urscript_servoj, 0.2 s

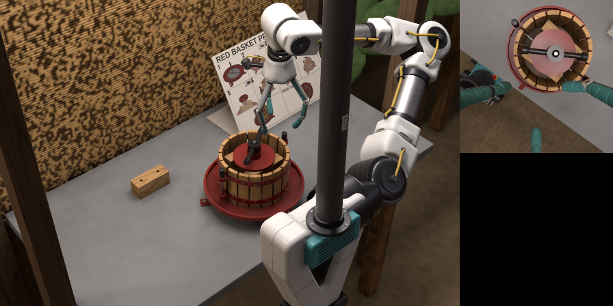R joints 138 61 -95 130 129 -101 154, 387 -225 329, 0 0 -100, 15 -99 0, 80, tips 0 -46 199, 41 24 199, -40 23 200. Torso joints 314. Base. Camera -600 707 1422, 59 -46 -66, -63 -78 -1
servoj([2.4149, 1.0564, -1.6532, 2.2773, 2.2512, -1.7707, 2.6937])
rq_move(138)
set_thumb([0.000, -0.046, 0.199])
set_index([0.041, 0.024, 0.199])
set_middle([-0.040, 0.023, 0.200])
set_torso([0.314])
set_base([0.000, 0.000, 0.0000])

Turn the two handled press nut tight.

halt
